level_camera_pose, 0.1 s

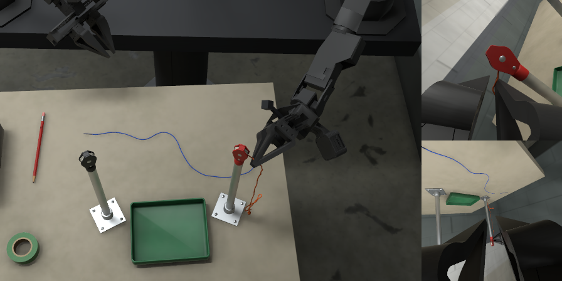R -170 996 702, 68 48 -55, 61 5 79, 14. L 121 898 409, -59 2 -81, -28 93 22, 9. Camera 1178, 4 89 45, 100 -4 0
R457749426568548445561505579014 L530724352441502419472593522009

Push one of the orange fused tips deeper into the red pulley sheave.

R458749426 L530723352441501419483598514009
